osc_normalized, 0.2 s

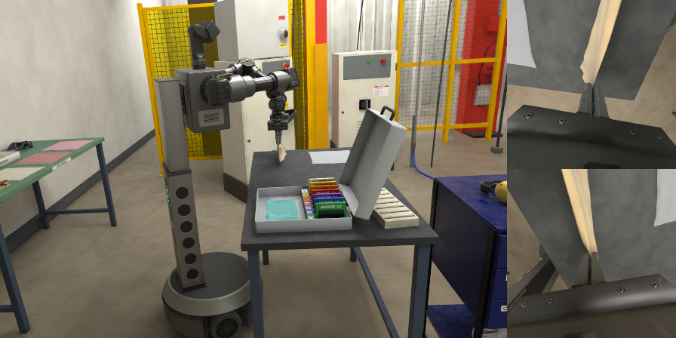R 467 58 132, 0 0 -100, 90 -44 0, 2. L 557 243 132, 0 0 -100, -90 44 0, 2. Base. Camera -343 -1876 662, 30 90 -31, 94 -34 -6

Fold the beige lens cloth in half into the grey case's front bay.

[0.009, -0.021, 0.116, -0.003, 0.010, 0.014, 0.92, -0.012, -0.014, 0.113, -0.006, 0.011, 0.027, 1.00, 0.000, 0.000, 0.000]
